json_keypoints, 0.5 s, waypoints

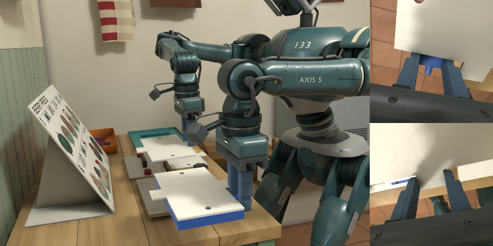R 460 -38 117, -2 1 -100, -33 -95 0, 35. L 594 309 110, 0 -1 -100, -32 -95 1, 29. Base. Camera 977 726 381, -54 -81 -23, -83 56 -4
{"right": {"points": [462.3, -39.5, 237.0, 469.0, -12.1, 117.1, 450.9, -64.5, 116.9]}, "left": {"points": [594.0, 310.0, 230.4, 586.6, 285.5, 110.6, 602.3, 332.5, 110.2]}, "base": [0.0, 0.0, 0.000]}

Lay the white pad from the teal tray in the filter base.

{"right": {"points": [501.1, 39.0, 228.3, 508.6, 65.4, 108.6, 491.1, 16.1, 108.1]}, "left": {"points": [593.6, 310.8, 231.1, 591.3, 299.5, 111.3, 597.6, 318.5, 111.0]}, "base": [-0.1, -0.1, 0.000]}
